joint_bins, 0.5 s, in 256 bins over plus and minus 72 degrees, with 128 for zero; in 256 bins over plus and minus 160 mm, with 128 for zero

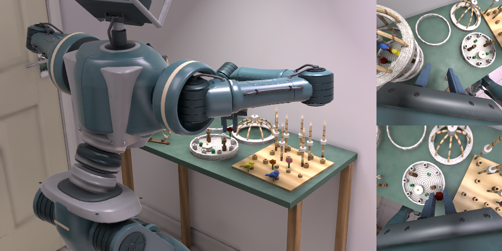R joints 90 39 -99 129 -113 73 -119, 381 -70 101, 28 19 -94, 55 -83 0, 20. L joints 96 78 -110 138 64 -50 29, 384 209 110, 43 -34 -84, -62 -78 0, 40. Torso joints 245. Base. Camera -906 -1119 864, 66 63 -41, 68 -73 -4

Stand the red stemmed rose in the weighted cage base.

124 98 126 111 127 121 115 45 129 128 129 128 129 127 128 94 126 128 128 128
